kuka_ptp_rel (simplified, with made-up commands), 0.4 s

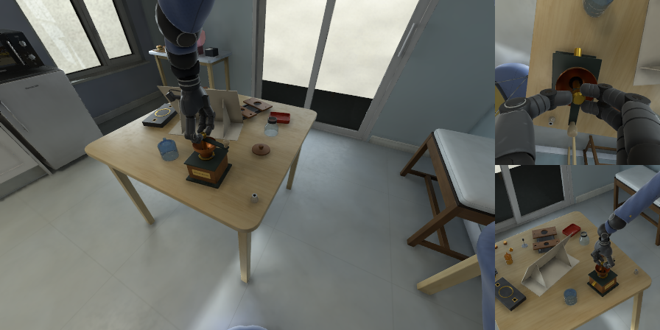R joints 150 -13 -146 104 -14 41 -138, 698 143 184, 7 -2 -100, 96 -29 7, 11, tips 0 -19 158, 15 13 160, -15 16 160. Torso joints 453. Base. Camera 138 -2 554, 74 -2 -68, -3 -100 0

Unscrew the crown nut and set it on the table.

PTP_REL {A1 -0.27, A2 0.89, A3 0.95, A4 0.16, A5 -1.47, A6 -0.32, A7 -5.63}
GRIP(0.0)
